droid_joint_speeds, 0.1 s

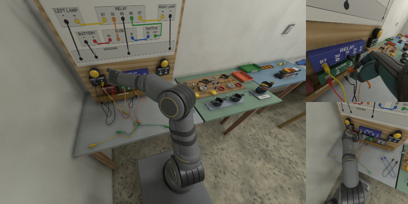R joints 1 25 36 86 -66 62 133, 593 151 241, 49 23 -84, 43 -90 1, 3, tips 14 27 104, 14 48 105, 5 38 55. Torso joints 519. Base. Head -15 48. Camera 16 139 669, 65 -17 -74, -26 -97 0

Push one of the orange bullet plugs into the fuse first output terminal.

[-0.38, 0.36, -0.20, -0.28, -0.24, 0.47, 0.76, 1.00, 0.000, 0.000, 0.000, 0.000, 0.000, 0.000, 0.000, 0.000, 0.000, 0.000, 0.000, 0.000, 0.00, 0.00, 0.00]
